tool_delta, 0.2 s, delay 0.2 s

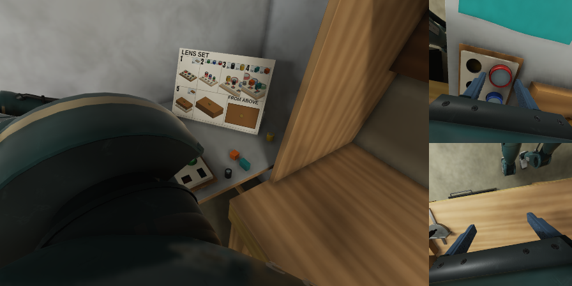R 361 305 -149, 0 100 -1, -54 1 84, 110. L -207 469 372, 0 100 -1, -49 1 87, 62. Base. Head 57 43. Camera 1375, 0 68 73, 100 0 0

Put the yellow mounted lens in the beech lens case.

R500500500 L462498479500498496497 B500500500 E500500
